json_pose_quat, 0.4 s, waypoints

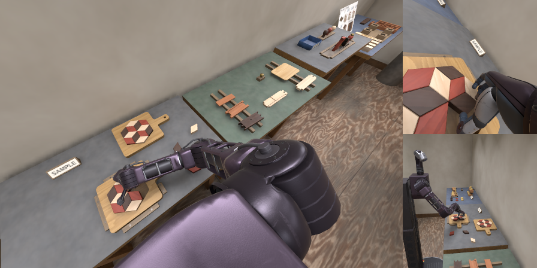R 442 105 40, -1 2 -100, 89 45 0, 36, tips 13 7 93, 13 75 94, 5 36 62, -8 34 55, -18 33 48. Base. Head -40 57. Camera 105 -45 704, 41 -35 -84, -64 -77 0
{"arm": {"position": [0.442, 0.105, 0.040], "rotation": [0.007, -0.525, -0.851, -0.006], "gripper": 0.036, "thumb": [0.013, 0.007, 0.093], "index": [0.013, 0.075, 0.094], "middle": [0.005, 0.036, 0.062], "ring": [-0.008, 0.034, 0.055], "little": [-0.018, 0.033, 0.048]}, "base": [0.000, 0.000, 0.000], "head": [-0.698, 1.002]}

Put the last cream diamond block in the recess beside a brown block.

{"arm": {"position": [0.462, -0.051, 0.058], "rotation": [0.002, -0.612, -0.790, -0.002], "gripper": 0.035, "index": [0.013, 0.072, 0.094], "ring": [-0.008, 0.033, 0.055], "little": [-0.018, 0.033, 0.050]}, "head": [-0.697, 1.001]}
